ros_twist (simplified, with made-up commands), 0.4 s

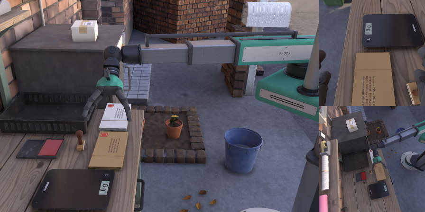R 379 793 152, -56 55 -62, 70 71 0, 126, tips 18 -74 147, 18 74 147, -18 74 147, -18 -74 147. Camera -395 1317 674, 63 -63 -46, -70 -71 2

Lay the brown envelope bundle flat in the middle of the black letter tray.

twist: {linear: {x: 0.000, y: 0.000, z: -0.098}, angular: {x: 0.00, y: 0.00, z: 0.00}}
gripper: {position: 0.126}
thumb: {thumb_x: 0.000, thumb_y: 0.000, thumb_z: 0.000}
index: {index_x: 0.000, index_y: 0.000, index_z: 0.000}
middle: {middle_x: 0.000, middle_y: 0.000, middle_z: 0.000}
ring: {ring_x: 0.000, ring_y: 0.000, ring_z: 0.000}
